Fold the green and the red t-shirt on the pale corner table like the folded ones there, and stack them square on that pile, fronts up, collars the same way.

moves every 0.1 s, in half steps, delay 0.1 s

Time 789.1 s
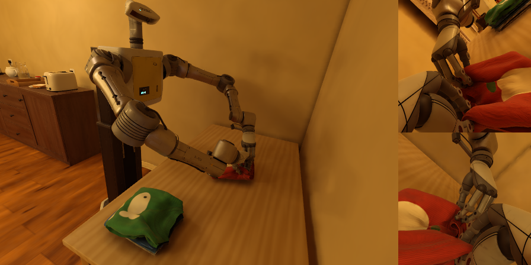C523 R559621430529595513562471573003t517543633i525562635m506563635r489559632e459546371 L571621456510597478516520597003t518455632i526437635m507435636r489441632e546540567

Rt503527487 Lt502477489
Rt503527487 Lt502477489
Rt503527487 Lt502477489
R496494501499500498500t503527487 L496494501499500498500t502477489
R493480504498500492500t503527487 L490482503496500495500t502477489
R487468506495500489500t503527487 L485470506495500489500t502477489
R483462507494500487500t503527487 L481464507494500487500t502477489
R481462507494500487500t503527487 L479462508492500488500t502477489
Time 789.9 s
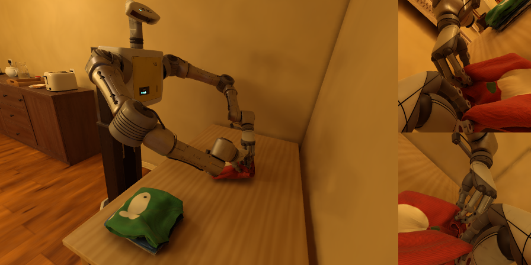C523 R558617431534593511560469574003t517543633i525562635m506563635r489559632e456544368 L570617456515596476517522596003t518455632i526437635m507435636r489441632e545541572

R482462509495498489500t503527487 L479462506493500489500t502477489
R481460507495498489500t503527487 L479462506495500489500t502477489
R479458508495500489500t503527487 L479460508494500487500t502477489
R477458508495500489500t503527487 L475458509492500488500t502477489
R475454509495500489500t503527487 L474454509493500489500t502477489
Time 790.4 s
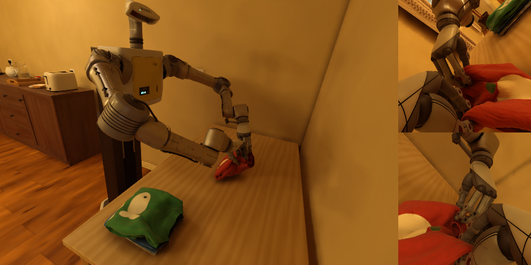C523 R554607433544590507557467575003t517543633i525562635m506563635r489559632e452537364 L566607458525592471519525595003t518455632i526437635m507435636r489441632e541547581

R471452508495498489500t503527487 L471452508495500489500t502477489
R468450505495498491500t503527487 L466450505495500491500t502477489
R464448504495498491500t503527487 L461450502495500491500t502477489
R461448502495500491500t503527487 L459448501495500491500t502477489
R461448500495500489500t503527487 L459450501495500489500t502477489
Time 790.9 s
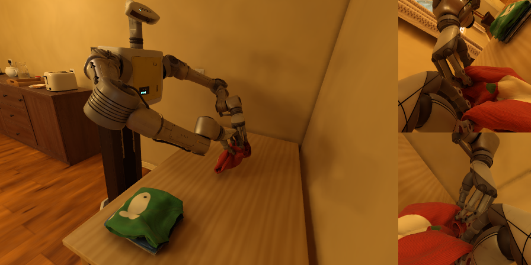C523 R547594434552585503553465577003t517544633i525562635m506563635r489559632e447527359 L558594460533588467521527594003t518454632i526437635m507434636r489441632e537550587

R461452500495500491500t503527487e477464485 L461454500495500489500t502477489
R462456498495498491500t503527487e478464487 L460458499495500491500t502477489
R461460494t503527488e473466487 L461460492t502477489
R462462490t503527488e467470484 L459462488499500498500t502477489m499511495
R458464484500498500500t503527487e460474484 L456464485t502477489
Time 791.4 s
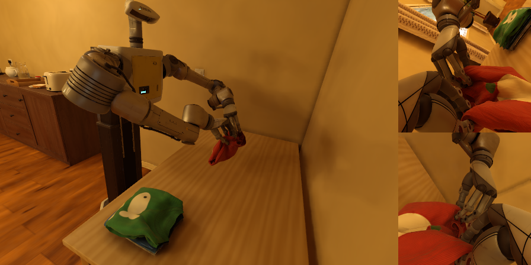C523 R537583433558582500550464579003t518544633i525562635m506563635r489559632e439517355 L549583459540584464523529593002t518454632i526437635m507434636r489441632e536552587

R457464481499498498500t503527487e456472483 L455462481499498498500t502477489
R454462477t503527487 L454462475t502477489
R453466473t503527487 L451466474t502477489
R453468472499498498500t503527487 L451468472499500498500t502477489
R452472470t503527487 L450470470t502477489
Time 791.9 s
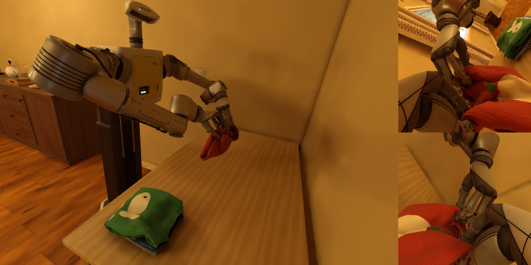C523 R526574427559581500549464579003t518544633i525562635m506564635r489559632e425510351 L538574453541584464522529593002t518454632i526437635m506435636r489441632e539554578

R454474467499498498500t503527487 L450474468499500498500t502477489
R454476467t503527487 L452478468499498498500t502477489
R454482467t503527487 L452482468t502477489
R456486467500498500500t503527487 L452484468t502477489
R456490469t503527487 L454490467499498498500t502477489
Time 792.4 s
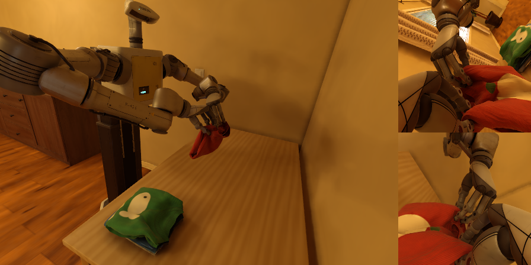C523 R514568419560580501548464580003t518544633i525562635m506564635r489559632e406510349 L525568445542583464522529593002t518454632i526437635m506435636r489441632e540558563

R456492469t503527487 L454492467t502477489
R456492467500498500500t503527487 L454492467t502477489
R457492464t503527487 L453492465t502477489
R456494462500498500500t503527487 L454492463498498501500t502477489e496508433
R456494462t503527487 L454494463t502477489
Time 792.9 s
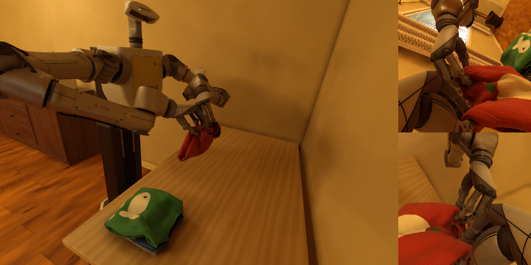C523 R503566410560580502546464581003t518544633i525562635m506564635r489559632e387514350 L513566435543583464521529593002t518454632i526437635m506435636r489441632e539562546

R456494460499498498500t503527487 L454494461t502477489
R456494460t503527487 L454494461500500500500t502477489
R455496458500498500500t503527487 L453496459500498500500t502477489
R455496456t503527487 L453496457t502477489
R455498456498498501500t503527487 L453496457t502477489
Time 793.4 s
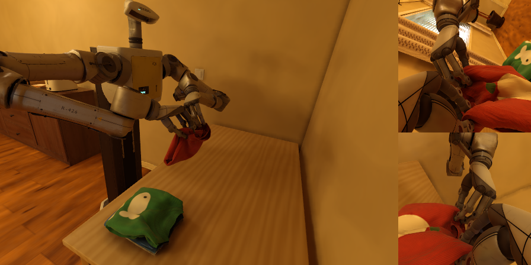C523 R492565399560580503545464582003t518544633i525562635m506564635r489559632e370513354 L502566425544583465519529594002t518454632i526437635m506435636r489441632e535563527

R463498463t503527487 L459496464500498500500t502477489
R478498479t503527487 L476498482t502477489
R493498496500500500500t503527487 L493498496t502477489
Rt503527487 Lt502477489
Rt503527487 Lt502477489
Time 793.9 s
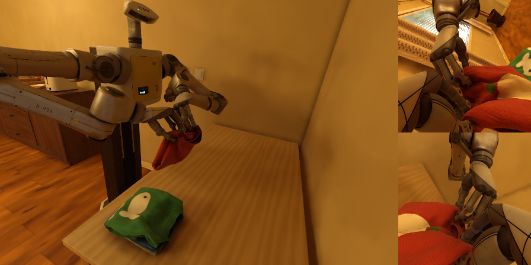C523 R485565392560580503544464582003t518544633i525562635m506564635r489559632e365510356 L495565418544583466518529594002t518454632i526437635m506435636r489441632e532564519

Rt503527487 Lt502477489
Rt503527487 Lt502477489
R497498503t503527487 Lt502477489
R497500503t503527487 Lt502477489
Rt503527487 Lt502477489
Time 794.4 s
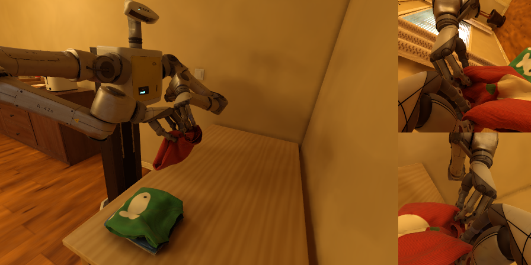C523 R485565392560580503544464582003t518544633i525562635m506564635r489559632e365510356 L495565418544583466518529594002t518454632i526437635m506435636r489441632e532564519

Rt503527487 Lt502477489
Rt503527487 Lt502477489
Rt503527487 Lt502477489
Rt503527487 Lt502477489
Rt503527487 Lt502477489
Rt503527487 Lt502477489
Rt503527487 Lt502477489
Rt503527487 Lt502477489
Rt503527487 Lt502477489
Rt503527487 Lt502477489
Rt503527487 Lt502477489
Rt503527487 Lt502477489
R485496490t503527487 L487498489t502477489
R466496466t503527487 L468498465t502477489
R448498448t503527487e453486523 L450498447t502477489e473494433
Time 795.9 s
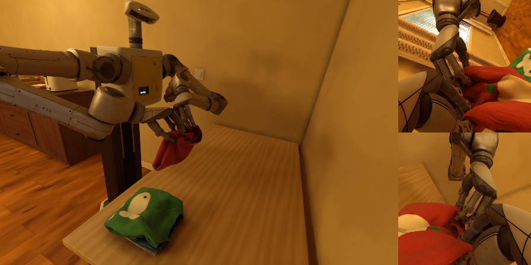C523 R483565389560580503544464582003t518544633i525562635m506564635r489559632e361508358 L493566415544583466518529594002t518454632i526437635m506435636r489441632e530564515

R442500439t503527487e447500525 L442498439t502477489e468492428
R439500436500502500500t503527487 L443500437498502501500t502477489e464492429
R442500439t503527487 L446500440t502477489
R447500444t503527487 L450500445t502477489
R453500451t503527487 L453500451t502477489
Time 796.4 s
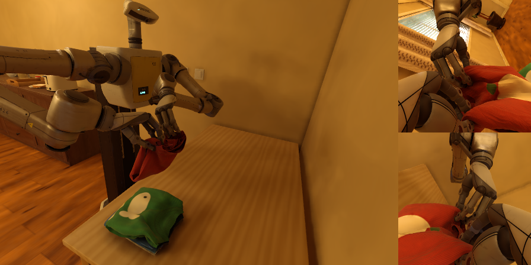C523 R468566373560580503545464582003t518544633i525562635m506564635r489559632e348511365 L479566399544583465519529594002t518454632i526437635m506435636r489441632e520562497

R456500454t503527487 L458500453499502498500t502477489e476472451
R462502459500502500500t503527487 L462500459t502477489e490452455
R468502465t503527487 L468502465t502477489e498446461
R474502474t503527487 L474504474t502477489e500452469
R478504479t503527487 L480504479t502477489e501454475
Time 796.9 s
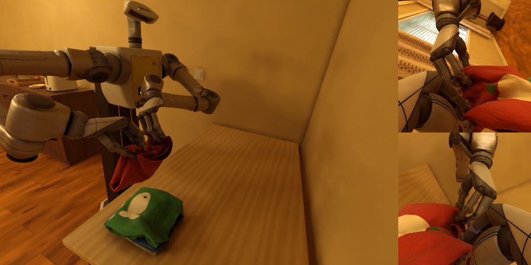C523 R459567363560580502545464581003t518544633i525562635m506564635r489559632e342513368 L469567388544583465520529594002t518454632i526437635m506435636r489441632e517552487

R483506484t503527487 L483504484499502502500t502477489e499464480
R486508485t503527487 L486508487t502477489e496476485
R487512489501500502500t503527487 L487514489t502477489e494484487
R489516491t503527487 L489518491t502477489e494484487
R490522492499500502500t503527487 L490522492501500502500t502477489e499478488
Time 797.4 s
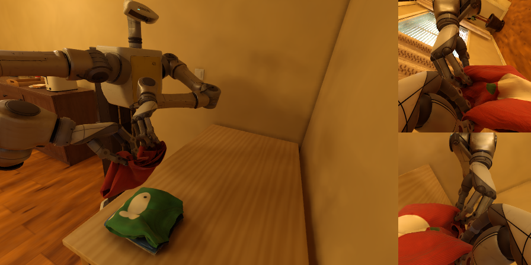C523 R455570358560580502546464581003t518544633i525562635m506564635r489559632e341515369 L466570384543583465520529594002t518454632i526437635m506435636r489441632e516545483

R492524494t503527487 L492524494t502477489e501470487
R493526496t503527487 L495526495t502477489e501468489
R496524499501500502500t503527487 L496524499t502477489e502472491
R496514501t503527487 L496514501t502477489e501484496
R499504502t503527487 L499504502t502477489e502494499
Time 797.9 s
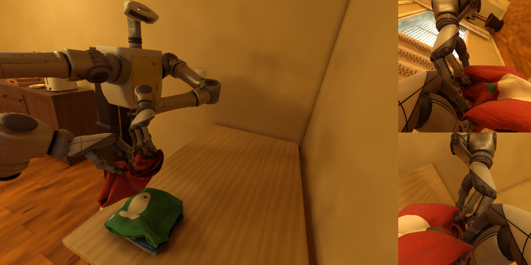C523 R454577357558581503546464581003t518544633i525562635m506564635r489559632e342516368 L464577382543583465520529594002t518454632i526437635m506435636r489441632e517539480

Rt503527487 Lt502477489
Rt503527487 L499498504501500502500t502477489
Rt503527487 Lt502477489
Rt503527487 Lt502477489
Rt503527487 Lt502477489
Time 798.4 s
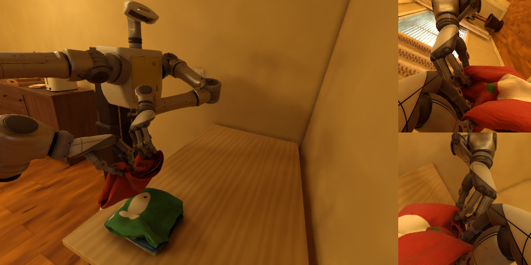C523 R454577357558581502546464581003t518544633i525562635m506564635r489559632e343516368 L465577382542584465519529594002t518454632i526437635m506435636r489441632e517539481

Rt503527487 Lt502477489
R499496504t503527487 L501496504t502477489
R500496506t503527487 Lt502477489
Rt503527487 Lt502477489
Rt503527487 Lt502477489
R499496502t503527487 Lt502477489
Rt503527487 Lt502477489
Rt503527487 Lt502477489
Rt503527487 Lt502477489
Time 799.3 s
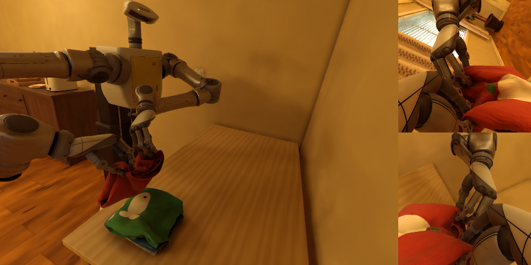C523 R454577357558581502546464581003t518544633i525562635m506564635r489559632e343516368 L465577383542584465519529594002t518454632i526437635m506435636r489441632e517539481

Rt503527487 Lt502477489
Rt503527487 Lt502477489
Rt503527487 Lt502477489
R499500502500502500500t503527487 L499500504t502477489
R499508502t503527487 L501508504500504500500t502477489e504490501
R499512504500504500500t503527487 L502514501t502477489e506484500
R499514504500506500500t503527487 L504516501501506502500t502477489e506482500
R499516502501506502500t503527487 L504514501t502477489e507486502
R499516502501504502500t503527487 L507514502501504502500t502477489
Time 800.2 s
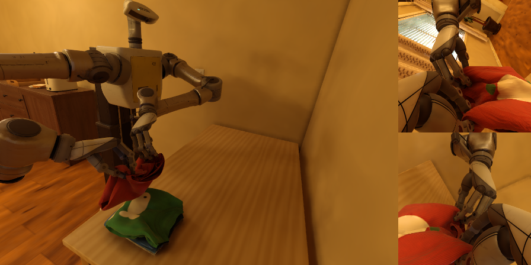C523 R454580357558581501549464579003t518544633i525562635m506564635r489559632e342518368 L466580382540584464522529593002t518454632i526437635m506435636r489441632e519535481

R502516501501504502500t503527487 L508516500501504502500t502477489
R506514500501502504500t503527487 L512516497501502504500t502477489
R510514497502498506500t503527487 L513516496502500506500t502477489
R515514494504496507500t503527487 L515516496502498508500t502477489
R521514492504498507500t503527487 L519516493502498508500t502477489
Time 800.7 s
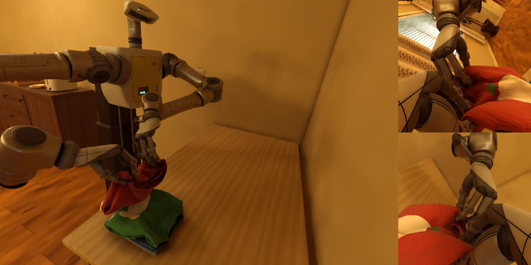C523 R456585356555584502551465578003t518544633i525562635m506564635r489559632e346518365 L469585381537586465522528593002t518454632i526437635m506435636r489441632e520538483

R524514489502498508500t503527487 L521516492504498507500t502477489
R524516489502498506500t503527487 L521516492504496505500t502477489
R523516492502498506500t503527487 L519516493502496506500t502477489
R521518492502498508500t503527487 L519518493502498508500t502477489
R521518492503498510500t503527487 L521520494503498510500t502477489
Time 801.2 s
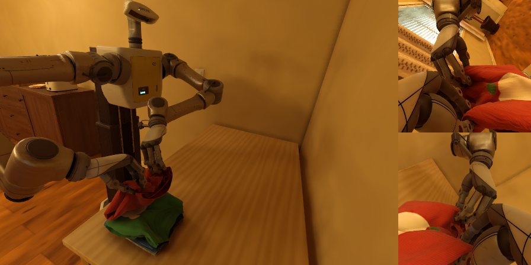C523 R462590353549587506552465578003t518544633i525562635m506564635r489559632e355521360 L474590378532589469518527595002t518455632i526437635m506435636r489441632e520541485

R523520492503498512500t503527487 L521522494503498512500t502477489
R523522492505498511500t503527487 L521524492503498512500t502477489
R523524492505498511500t503527487 L520524490505498511500t502477489e498504499
R520526490503498512500t503527487 L518524491505498511500t502477489e498502499
R520526490503498512500t503527487 L517524493503498512500t502477489
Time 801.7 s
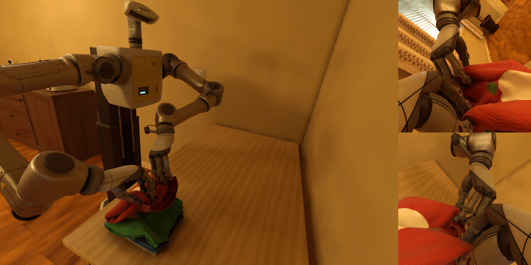C523 R468597350540591510553467578003t518544633i525562635m506564635r489559632e365528356 L479597375523594473514524596002t518455632i526437635m506435636r489441632e521543486

R519524493503498512500t503527487 L517526495503498512500t502477489
R517524495503498512500t503527487 L515524496503498512500t502477489
R515524494503498512500t503527487 L513524496503498512500t502477489
R513524496505498511500t503527487 L511524495503498512500t502477489
R512524497505498511500t503527487 L513524496505498511500t502477489
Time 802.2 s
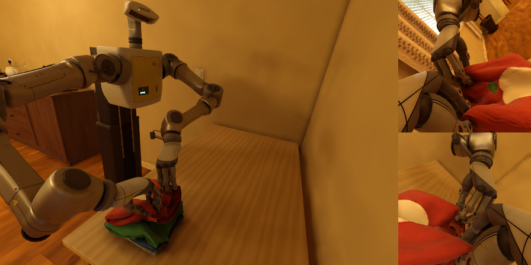C523 R472604348531594515555470578003t517544633i525562635m506564635r489559632e374535354 L483604374514596477510522597002t518455632i526437635m506435636r489441632e520547487

R512524497503498512500t503527487 L512524497505498511500t502477489
R511524495503498512500t503527487 L510524497503498512500t502477489
R508520498503500510500t503527487 L508520498503498510500t502477489
R504510501502500506500t503527487 Lt502477489
Rt503527487 Lt502477489
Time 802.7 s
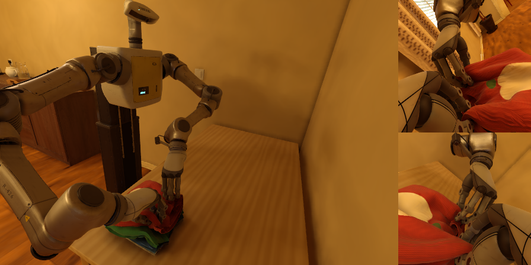C523 R475610346522596519557472577003t517544633i525562635m506563635r489559632e382540353 L485610372506598481507519598002t518455632i526437635m506435636r489441632e519549487

Rt503527487 Lt502477489
Rt503527487 Lt502477489
Rt503527487 Lt502477489
Rt503527487 Lt502477489
Rt503527487 Lt502477489
Rt503527487 Lt502477489
Rt503527487 Lt502477489
Rt503527487 Lt502477489
Rt503527487 Lt502477489
Rt503527487 Lt502477489
Rt503527487 Lt502477489
Rt503527487 Lt502477489
Rt503527487 Lt502477489
Rt503527487 Lt502477489
Rt503527487 Lt502477489
Rt503527487 Lt502477489
Rt503527487 Lt502477489
Rt503527487 Lt502477489
Rt503527487 Lt502477489
Rt503527487 Lt502477489
Rt503527487 Lt502477489
Rt503527487 Lt502477489
Rt503527487 Lt502477489
Rt503527487 Lt502477489
Rt503527487 Lt502477489
Rt503527487 Lt502477489
Rt503527487 Lt502477489
Rt503527487 Lt502477489
Rt503527487 Lt502477489
Rt503527487 Lt502477489
Rt503527487 Lt502477489
Rt503527487 Lt502477489
Rt503527487 Lt502477489
Rt503527487 Lt502477489
Rt503527487 Lt502477489
Rt503527487 Lt502477489
Rt503527487 Lt502477489
Rt503527487 Lt502477489
Rt503527487 Lt502477489
Rt503527487 Lt502477489
Rt503527487 Lt502477489
Rt503527487 Lt502477489
Rt503527487 Lt502477489
Rt503527487 Lt502477489
Rt503527487 Lt502477489
Rt503527487 Lt502477489
Rt503527487 Lt502477489
Rt503527487 Lt502477489
Rt503527487 Lt502477489
Rt503527487 L499498504501500502500t502477489
R499502502501500502500t503527487 L501504502t502477489
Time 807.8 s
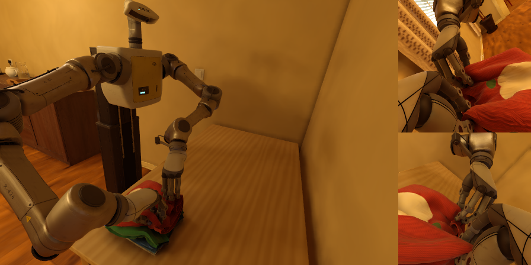C523 R475610346522596519557472577003t517544633i525562635m506563635r489559632e382540353 L485610373506598481506519598002t518455632i526437635m506435636r489441632e519549487

R501510502501500504500t503527487 L502510501501500504500t502476489
R502516501502500506500t503527487 L502516501502500506500t502476489
R504516501502500508500t503527487 L502516501502500508500t502476489r500501499
R502514501502500508500t503527487 L502516501502500508500t502476489
R501512502502500506500t503527487 L501514502502500506500t502476488i496517493
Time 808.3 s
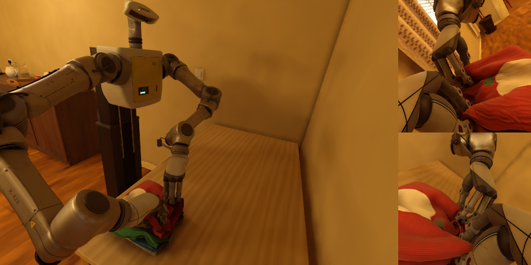C523 R475614346517596521558473577003t517544633i525562635m506563635r489559632e385542353 L485614372501599483506517598002t518455632i526437635m506435636r489442631e518550487

R501506502t503527487 L501508502t502476488
Rt503528487 Lt502476488
Rt503528487 Lt502476489i498518493
Rt503528487 Lt502476489
Rt503528487m500490496 Lt502476489
Rt503527487 Lt502478490i498517494m500510496r500501500
R499498502497500503500t502522491i497486495m500491497r500499500 L499498504t501482493i498514495m500509497
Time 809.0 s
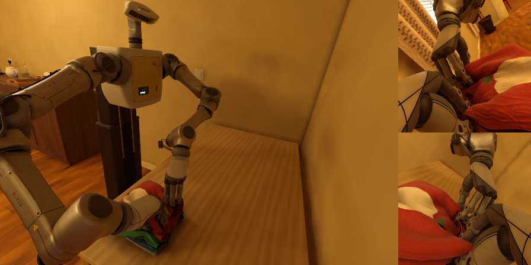C523 R475615346516596521558474577003t517544633i525562635m506563636r489559632e386543353 L485615372499599483505517598002t518455633i525438635m506435636r489442631e518550487

R499496502493500506500t500508497i498494498m500496498r500502500 L499498504502500499500t501484493i498513495m500508497e498488492
R499496502491500507500t499496501i499500500m500500499r500505500 L499498504t501488495i498510496m500507497r500499500e497486490
R499496502489500507500t499496501m500499500r500504499 L497498505502500499500t500497499i499504498m500504498r500497500
R498496501489500505500t499492501i501503500m500503500r500506500 L498498507t499508501i500497500m500499499r500492500
R498494501491500505500t499496500i501501500m500501500r500501500 L500498508502500499500t499506501i500498500m500501499r500495500
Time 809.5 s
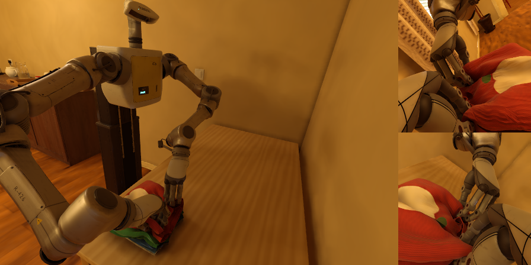C523 R475615346511598514560483578009t516538635i524563636m507563636r489564631e387540352 L485615373500599485505515599005t517458633i525438635m507436635r489439631e518549486

R496496501493500506500t499494500i501505500m500504500r500504500 L500498508504500501500t498509501i500494500m500497500r500493500
R496496499493500506500t500500499i500501500m499500500r500500499 L498498507504500501500i500496500m500499500r500498500
R495496497495500504500t500498500i500504500m500503500r500504500 L498496507506500498500t499506500i500493500m500495500r500495500
R495496497495500504500t500500499i500501500m500501500r500501500 L498496509506500498500t500501500i500496501m500498500r500498500
R495494497495500504500t499496500i500504500m500505500r500505500 L501496510506500500500t500503500i500494500m500496500r500495500
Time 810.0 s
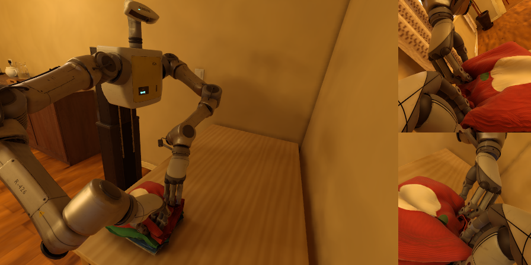C523 R474615344506599509560489579017t516534634i525568636m506567635r489568631e387537352 L485615374500599489505511599021t516468634i525431635m507431635r489432631e519546485

R495494497495500504500t500499500i499500500m500501500r500501500 L501496512506500500500t500501500i500499500m500498500r500497500
R495496495495500504500t499496500i500503500m500504500r500504500 L499496513506500500500t499505500i500497500m500495500r500495500
R492498494495500504500t500499500i500501500m500501500r500501500 L499496513506500498500t500502500i500500501m500499500r500498500
R492496494495500504500t499495500i500504500m500505500r500505500 L499496513506500498500t499504500i500497500m500496500r500496500
R492496494495500504500t500499500i500501500m500501500r500501500 L500496515506500500500t500501500i500499500m500499500r500499500
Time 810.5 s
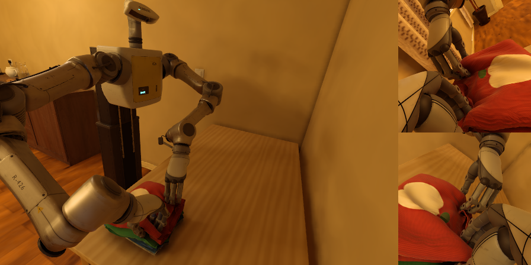C523 R472615342503600504561495579024t515530634i525571636m506571635r488572631e387535351 L486614377500600494505506600028t515471634i525427636m507427635r489427631e520542485

R492496494495500504500t499496500i500504500m500504500r500504500 L500496516506500500500t499504500i500496500m500496500r500496500
R492496492495500504500t499494500i500507499m500506500r500506500 L500496516506500500500t499507500i500494500m500494500r500494500
R493494496t498491500i500511499m500509500r500509500 Lt498510500i500489500m500491500r500490500
R496496499t498489500i499514499m500511500r500511500 L498498507502500499500t498510500i500488499m500491500r500491500
Lt499506500i500493500r500494500
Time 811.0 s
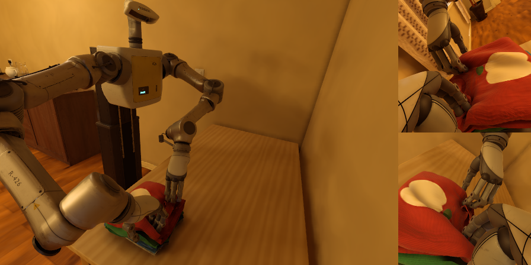C523 R471614340501600501561498580045t514521634i525584635m506581635r488582631e386533351 L486614379500600498505502600048t513481634i525416636m507417636r489417631e521540485

Ri500503500 L499498502i500498500
Ri500498501 Li500501500
hold
Li500501500
hold
hold
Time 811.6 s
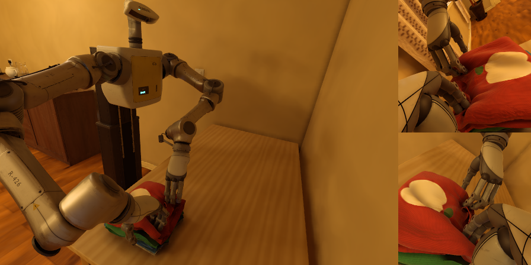C523 R471614340501600501561498580054t513516634i524586636m506586635r488586631e386533351 L486614379500600498505502600053t513484634i525414635m507414636r489414631e521540485

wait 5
R498496499 L499498504
R496496495 L500498506
R496496493 L500498508
R496498493 L500498508
R496498493 L500496508
R495496495 L500496506
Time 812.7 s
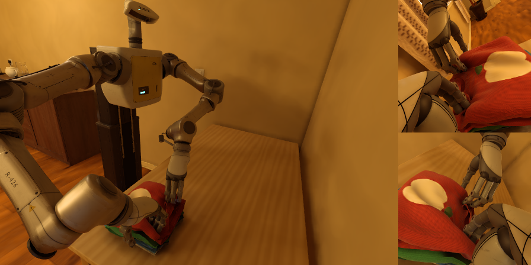C523 R470614338501600501561498580054t513516634i524586636m506586635r488586631e387534351 L486614380500600498505502600054t513484634i525414636m507414636r489414631e522540486

R495496495 L502496506
R495496495i501499499 L502496508
R497492497 L500492508
R498486499 L500488508
R498480499i500499500 L502480508
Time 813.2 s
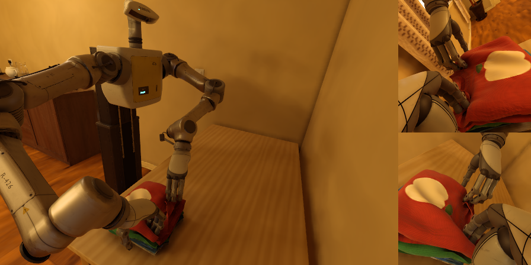C523 R469613337501600501561498580053t513516634i525586635m506586635r488586631e386533351 L486613381500600498505502600054t513484634i525414636m507414636r489414631e523539487

R498474499 L500474508
R498470499 L500470506
R498466499t500499500i500501500m500501500r500501500 L500468506t500501500i500499500m500499500r500498500
R495464497499500502500 L500464508502500499500e508464498
R495462497497500503500t500498500i500502500m500501500r500502500 L501462512504500499500
